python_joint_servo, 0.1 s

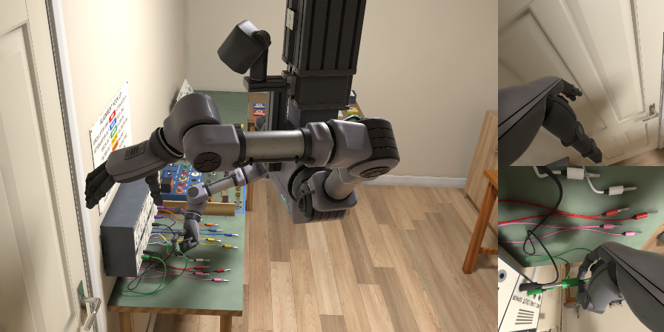R joints -20 41 93 98 -56 125, 367 -338 943, 72 69 -6, -34 28 -90, 0, tips 13 38 108, 21 51 109, 5 45 63, -12 43 56, -28 40 51. L joints 0 138 86 -22 50 164, 503 367 1621, 13 -18 -98, -98 15 -16, 96, tips 15 12 123, 26 -105 124, 5 -106 125, -16 -106 122, -40 -102 103. Torso joints 655. Base. Camera 481 1174 2103, -22 -86 -47, -97 23 4
right.servo_j([-0.349, 0.712, 1.621, 1.718, -0.977, 2.174])
right.gripper.move(0.000)
right.move_thumb(0.013, 0.038, 0.108)
right.move_index(0.021, 0.051, 0.109)
right.move_middle(0.005, 0.045, 0.063)
right.move_ring(-0.012, 0.043, 0.056)
right.move_little(-0.028, 0.040, 0.051)
left.servo_j([0.000, 2.402, 1.498, -0.387, 0.873, 2.859])
left.gripper.move(0.096)
left.move_thumb(0.015, 0.012, 0.123)
left.move_index(0.026, -0.105, 0.124)
left.move_middle(0.005, -0.106, 0.125)
left.move_ring(-0.016, -0.106, 0.122)
left.move_little(-0.040, -0.102, 0.103)
torso.move(0.655)
base.move(0.000, 0.000, 0.000)

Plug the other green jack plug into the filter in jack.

right.servo_j([-0.238, 0.672, 1.507, 1.696, -1.054, 2.232])
right.move_thumb(0.017, 0.049, 0.103)
right.move_index(0.020, 0.041, 0.102)
right.move_little(-0.027, 0.039, 0.052)
